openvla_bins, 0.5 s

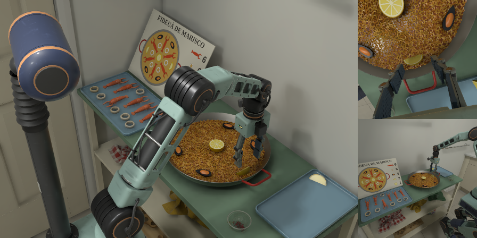R 228 125 1526, 0 78 63, 83 -35 43, 68. Base. Camera 1898, 0 -79 -61

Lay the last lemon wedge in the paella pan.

179 119 113 145 178 176 126 128 128 128
